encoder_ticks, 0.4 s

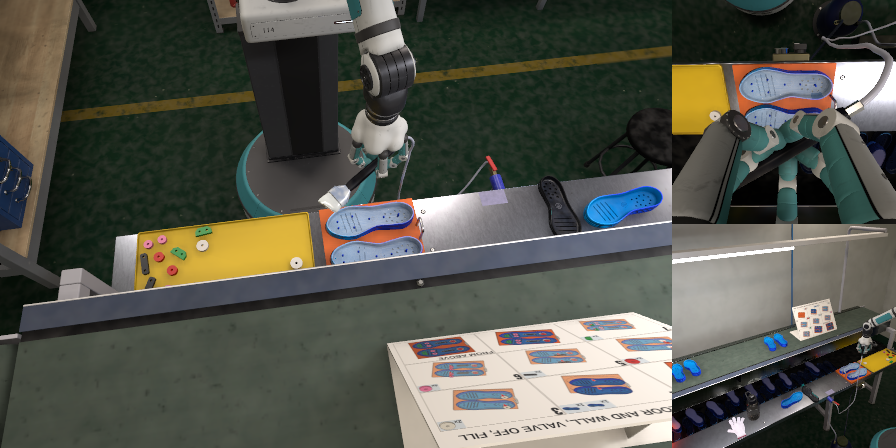R joints -16 22 110 0 47 -19, 540 136 267, 0 0 -100, 82 57 0, 16, tips 0 -10 139, 11 -9 141, 9 17 143, -8 18 144, -11 -9 141. Torso joints 764. Base. Camera 1037 -17 1035, -43 6 -90, 15 99 0
1868,2302,3299,2045,2588,1836,16,0,-10,139,11,-9,141,9,17,143,-8,18,144,-11,-9,141,764,0,0,2048

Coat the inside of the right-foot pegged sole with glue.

1871,2287,3328,2090,2520,1881,1,2,-2,133,2,16,129,6,-16,120,-7,-16,122,-3,14,130,764,0,0,2048
